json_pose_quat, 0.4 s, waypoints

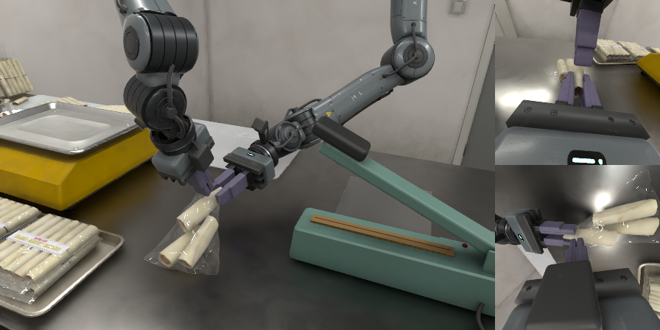R 481 -200 99, -40 25 -88, 75 -47 -47, 2. L 459 -178 69, 73 -64 -25, -66 -75 0, 17. Base. Camera 1082 -123 433, -90 0 -43, 0 100 1
{"right": {"position": [0.481, -0.200, 0.099], "rotation": [0.211, -0.850, -0.469, 0.118], "gripper": 0.002}, "left": {"position": [0.459, -0.178, 0.069], "rotation": [0.214, 0.741, -0.279, 0.572], "gripper": 0.017}, "base": [0.000, 0.000, 0.000]}

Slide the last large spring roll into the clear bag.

{"right": {"position": [0.480, -0.200, 0.099], "rotation": [0.208, -0.849, -0.471, 0.119], "gripper": 0.000}, "left": {"position": [0.469, -0.184, 0.068], "rotation": [0.214, 0.742, -0.278, 0.572], "gripper": 0.015}, "base": [0.000, 0.000, 0.001]}
